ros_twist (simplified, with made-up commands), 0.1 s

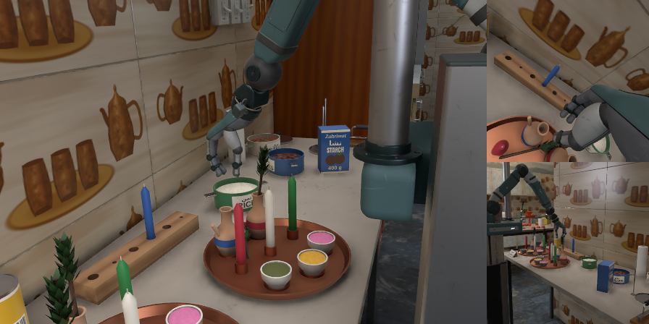R 183 509 213, -4 -10 -99, 28 95 -11, 27, tips 15 26 125, 24 67 126, 6 68 126. Base. Camera -639 168 529, 89 33 -32, 33 -94 -5

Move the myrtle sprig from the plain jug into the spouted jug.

twist: {linear: {x: 0.129, y: -0.063, z: 0.118}, angular: {x: 0.12, y: -0.05, z: -0.28}}
gripper: {position: 0.045}
thumb: {thumb_x: 0.000, thumb_y: 0.000, thumb_z: 0.000}
index: {index_x: -0.007, index_y: 0.009, index_z: -0.007}
middle: {middle_x: 0.001, middle_y: 0.010, middle_z: -0.004}
cmd_vel: {linear: {x: 0.000, y: 0.000}, angular: {z: 0.00}}
